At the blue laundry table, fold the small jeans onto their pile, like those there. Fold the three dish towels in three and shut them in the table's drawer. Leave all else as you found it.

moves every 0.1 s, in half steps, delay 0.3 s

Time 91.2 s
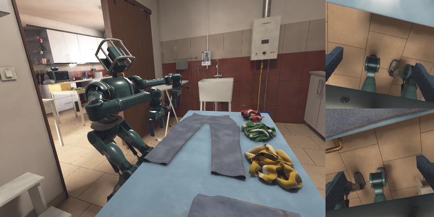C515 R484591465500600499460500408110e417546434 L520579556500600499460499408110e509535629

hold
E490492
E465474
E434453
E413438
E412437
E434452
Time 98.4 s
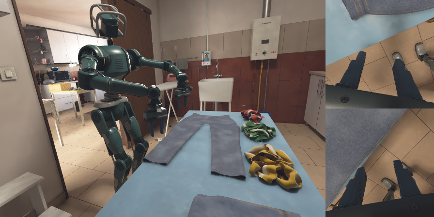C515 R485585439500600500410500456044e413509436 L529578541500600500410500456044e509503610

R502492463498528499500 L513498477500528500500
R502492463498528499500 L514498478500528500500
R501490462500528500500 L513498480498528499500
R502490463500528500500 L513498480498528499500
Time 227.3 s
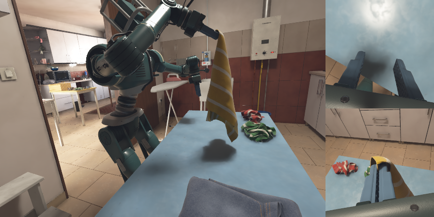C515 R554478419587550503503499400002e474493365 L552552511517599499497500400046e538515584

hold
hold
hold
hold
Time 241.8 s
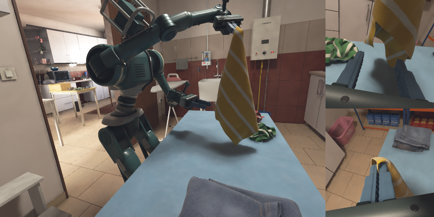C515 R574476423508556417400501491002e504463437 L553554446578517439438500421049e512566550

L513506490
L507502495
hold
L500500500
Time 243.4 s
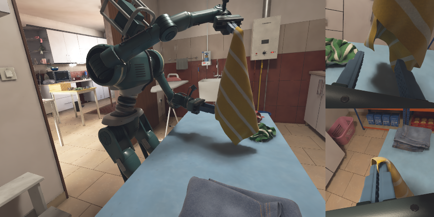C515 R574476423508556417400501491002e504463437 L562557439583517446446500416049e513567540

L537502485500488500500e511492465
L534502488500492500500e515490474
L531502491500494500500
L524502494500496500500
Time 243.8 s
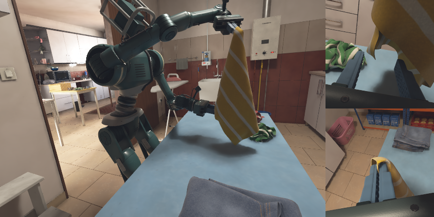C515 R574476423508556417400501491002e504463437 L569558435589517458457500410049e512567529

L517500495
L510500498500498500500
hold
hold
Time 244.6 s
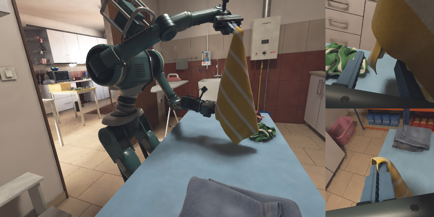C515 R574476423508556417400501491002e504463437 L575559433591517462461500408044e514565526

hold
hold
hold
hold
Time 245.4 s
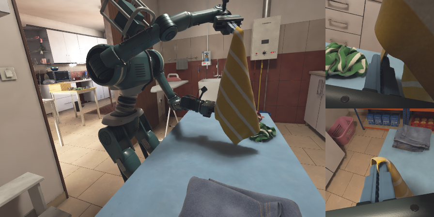C515 R574476423508556417400501491002e504463437 L575559433591517462461500408002e514565526

hold
hold
hold
hold
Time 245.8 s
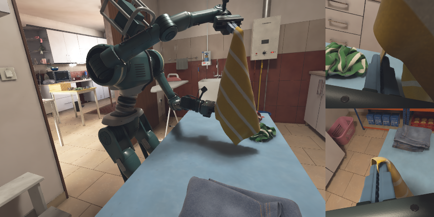C515 R574476423508556417400501491002e504463437 L575559433591517462461500408002e514565526

hold
hold
R497500497501498502500e494488492 L502500506502504504500
R495502493503494501500 L505498513504506505500
R494504490503490501500 L507496521505510507500
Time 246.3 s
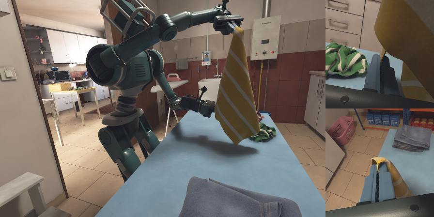C515 R574476423508556417400501491002e504463437 L575559433591517462461500408002e514565526

R491508489505486502500e484472446 L507494527506512510500
R488508486505482502500e477464440 L510492535508516514500
R484508483505482502500e471462441 L509490537508518514500
R484510483507480501500e469464446 L509488537508518514500
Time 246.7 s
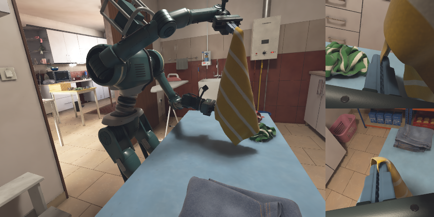C515 R573477422512557419401500485002e502458428 L576558437587522457456501410002e517565532

R487512484507480501500e467468451 L508486536511518515500
R487512484506480504500e466470456 L508484534511520515500
R485512485506480504500e470478454 L505484533509520516500
R483510485505480502500 L504484531509518516500
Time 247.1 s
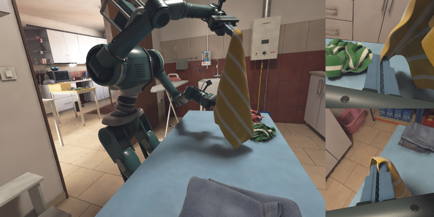C515 R570479418524560424405500470002e495450416 L578556444578534448444501417002e524560544

R485512485505482502500 L503482527511518515500
R485512485506484504500 L503480527514518514500
R483512485507484506500 L503478527515518511500
R482512484506484504500 L503476527515518511500
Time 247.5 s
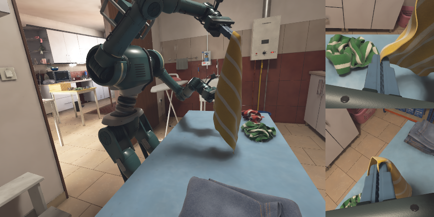C515 R567481415533564431410499456002e488447406 L579552451566546440433500426002e532552553

R482512482506484504500 L502474525516516513500
R482512484506484504500 L501472523515516511500
R482512484507486506500 L499470524515518511500
R483514485507486506500 L499470524516518513500e527454513
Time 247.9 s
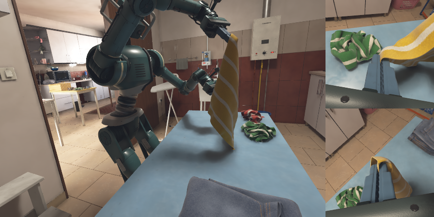C515 R563484411540568438416499445002e483447396 L579547457553558438423502436002e539542558

R481514486504484505500 L499468524516518513500
R483514485504484505500 L498468520515518511500
R483514485506484504500 L497466519515516511500
R485514489506484504500 L497466519515516511500
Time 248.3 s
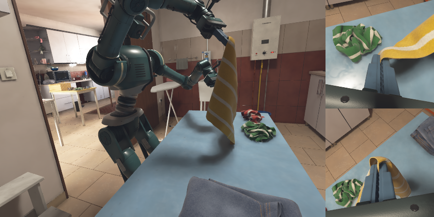C515 R559487408544572446423499436002e477449388 L579540462540570440415503447002e544533561

R485514489506486504500 L496466517515518511500
R485514491505486507500e485520469 L495466515518516506500
R485514491506486508500 L497466514519514499500
R487516490506488508500 L499468513521514493500
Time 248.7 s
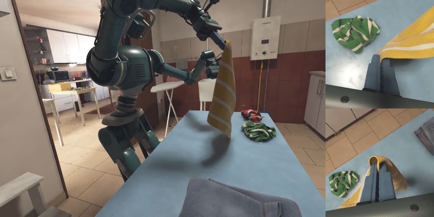C515 R555490405547575455431499427002e472452381 L579533466526579445409501459002e549525559

R488516492506488508500 L500468515521514493500
R487516495506488508500 L500464515520512492500
R486516493506488508500 L500466515520512492500
R488516492506488508500 L499466513522512491500
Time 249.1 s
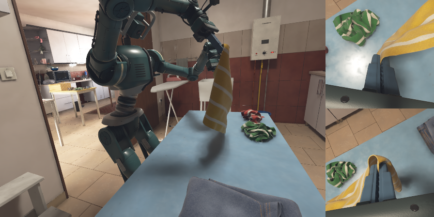C515 R552493403547580463439499421002e469456375 L578526469521586454405508470002e552517555

R489516494506488508500 L499464513522512491500e511452491
R489516494506488508500 L499464513520512490500e509442496
R488516496506488508500 L499464513520512492500e507438497
R490516496506488508500 L500464511520512492500e506438493
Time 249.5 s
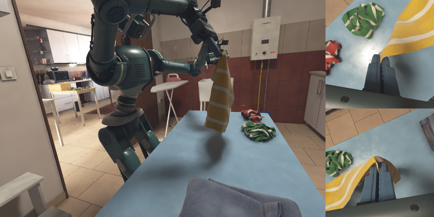C515 R550497402545584470447499416002e466459371 L578518473524591466404518481002e555508551

R491516495504488509500 L500462511520512492500e501440493
R491514495503490507500 L499464509518512492500e500442494
R491514499505492507500 L499470507517510493500e498448494
R494512500504492505500 L498478505512506493500e498462494
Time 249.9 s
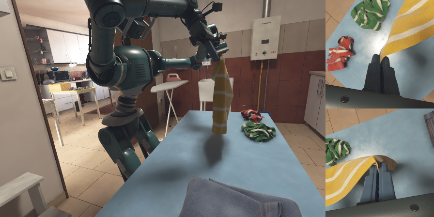C515 R547500401542588478455499411002e464462369 L578510475527594478404526493002e556495550

R497508499502494504500 L499486503507504495500e497476499
L501492502504504498500
R500500500
hold
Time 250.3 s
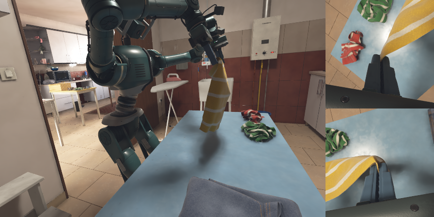C515 R546503400539591483460500408002e463463367 L577504476531594486405532502002e556486549

hold
hold
hold
hold
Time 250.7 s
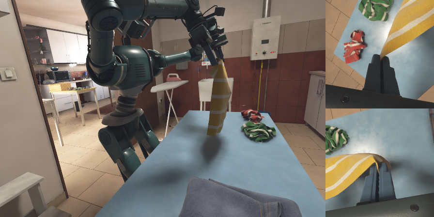C515 R546504400538591483461499408002e463463367 L578504477531594487405532504002e556486549

hold
hold
hold
hold
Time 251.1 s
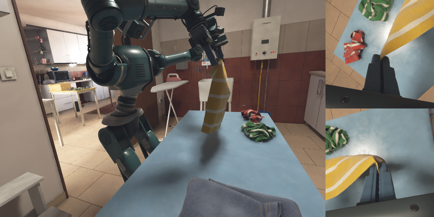C515 R546503400538591483461499408002e463463367 L578504477531594487405532504002e556486549

hold
hold
hold
hold
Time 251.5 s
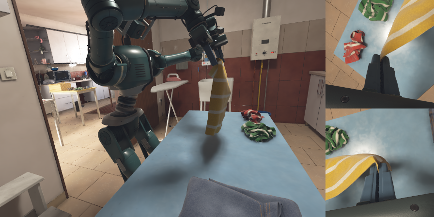C515 R546503400538591483461500408002e463463367 L578504477531594487405532504002e556486549

R505502496 L504502498
R509502490 L511504495e498490501
R513504484 L518506492502502499500e498488501
R518506480 L523504493e498488501
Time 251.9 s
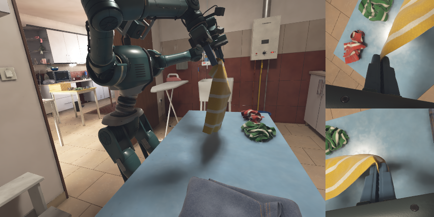C515 R546503400539591483461500408002e463464367 L578504477531594487405532504002e556486549

R522508476 L528506490499504498500
R525510472 L532508489499504498500
R526508470499500498500 L532510489502504499500
R526508470 L532508489502504499500
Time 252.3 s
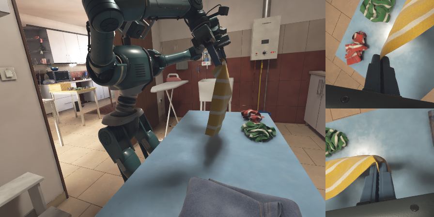C515 R549504397538591483461500408002e465465367 L582505475531594487405532505002e555484549

R526508470 L532508489501504497500
R525508472 L533508491501504497500
R522508476 L531508491502504499500
R519506477 L526506489
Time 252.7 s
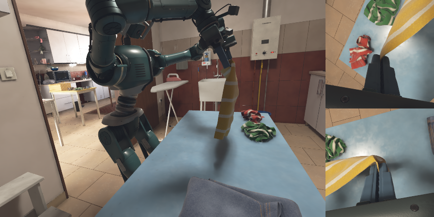C515 R555506390539591483461500408002e467467367 L589507472531594487406532508002e556484545

R515504483 L518504492499502498500
R511504489 L512502497499502498500
R507502495 L506502500
hold
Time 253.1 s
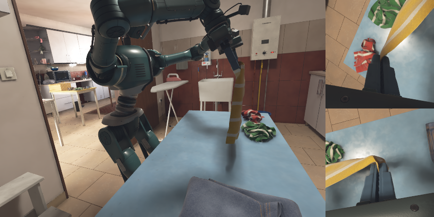C515 R559508384539591483461500408002e468469367 L595509470531594487406533511002e556485542

hold
hold
hold
hold
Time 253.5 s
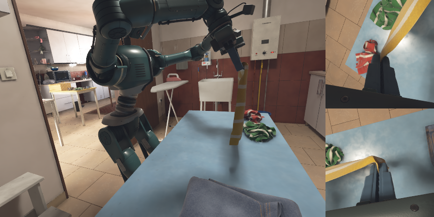C515 R560508383539591483461500408002e469469367 L596509470532594486406533511002e557485542

hold
hold
hold
hold
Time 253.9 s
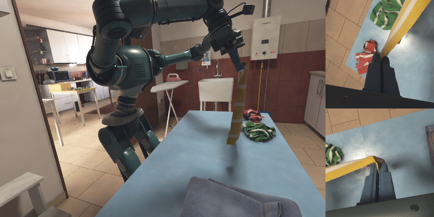C515 R560508383539591483461500408002e469469367 L596509470532594486406533511002e557485542

hold
hold
hold
hold
